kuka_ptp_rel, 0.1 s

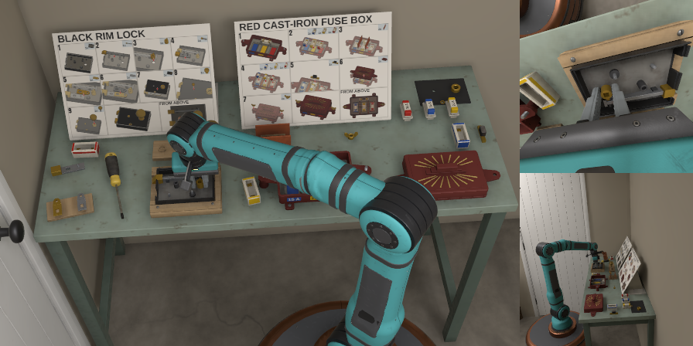R joints -71 -8 115 -6 68 53, 249 488 45, 12 5 -99, -36 93 0, 21. Camera -770 -70 1521, 58 22 -78, 31 -95 -4

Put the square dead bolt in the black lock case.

PTP_REL {A1 0.03, A2 -0.04, A3 -0.16, A4 0.01, A5 0.20, A6 -0.05}
GRIP(32.1)
